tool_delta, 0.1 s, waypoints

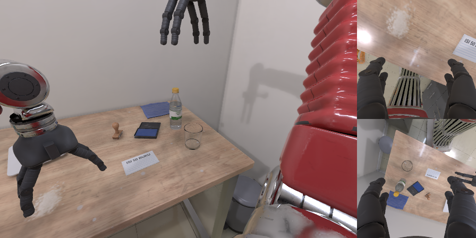R 24 -3 459, 0 100 0, -64 0 -77, 126, tips 18 -74 147, 18 74 147, -18 74 147, -18 -74 147. L -266 298 233, 0 100 0, 64 0 77, 126, tips 18 74 147, 18 -74 147, -18 -74 147, -18 74 147. Camera 416, 0 48 88, 100 0 0

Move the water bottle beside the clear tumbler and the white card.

R500500501 L499500510
